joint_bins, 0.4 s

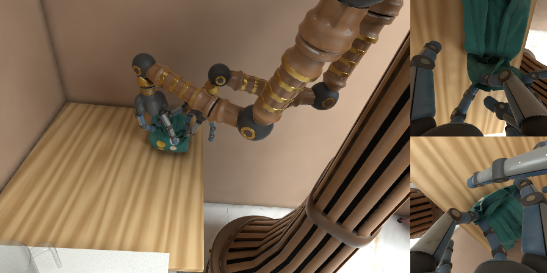R joints -33 2 -9 101 -1 -83 86, 509 135 144, 27 22 -94, 72 -70 4, 4, tips 0 -12 176, 116 0 177, 0 12 175, -116 0 177. L joints -36 15 45 92 -3 -106 78, 612 212 145, -4 -13 -99, -5 -99 13, 1, tips 0 14 174, 116 0 177, 0 -7 172, -115 0 177. Torso joints 625. Camera -21 806 827, 42 -65 -63, -78 -62 12

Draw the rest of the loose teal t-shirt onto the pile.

131 128 130 132 129 126 122 1 128 128 128 128 128 128 128 128 128 128 128 128 129 134 127 125 126 126 129 0 128 128 128 128 128 128 128 128 128 128 128 128 128
